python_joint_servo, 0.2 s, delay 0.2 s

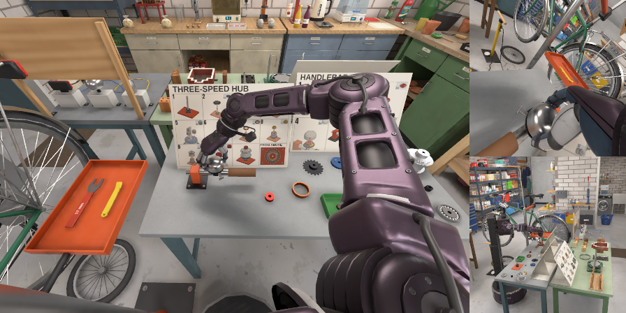R joints 101 48 -119 89 134 -50 -69, 497 -157 100, 0 -1 -100, 4 100 -1, 51, tips 12 8 105, 20 71 105, 5 71 105, -8 34 51, -17 33 46. Torso joints 680. Base. Head -27 47. Camera 122 -39 551, 61 -31 -73, -45 -89 0
arm.servo_j([1.758, 0.846, -2.079, 1.554, 2.343, -0.877, -1.208])
arm.gripper.move(0.051)
arm.move_thumb(0.012, 0.008, 0.105)
arm.move_index(0.020, 0.071, 0.105)
arm.move_middle(0.005, 0.071, 0.105)
arm.move_ring(-0.008, 0.034, 0.051)
arm.move_little(-0.017, 0.033, 0.046)
torso.move(0.680)
base.move(0.000, 0.000, 0.000)
head.move(-0.470, 0.821)

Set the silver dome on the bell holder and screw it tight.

arm.servo_j([2.035, 0.839, -2.468, 1.860, 1.856, -0.342, -0.163])
arm.gripper.move(0.036)
arm.move_thumb(0.014, 0.030, 0.102)
arm.move_index(0.019, 0.060, 0.104)
arm.move_middle(0.005, 0.060, 0.103)
arm.move_ring(-0.008, 0.034, 0.049)
arm.move_little(-0.017, 0.033, 0.044)
torso.move(0.681)
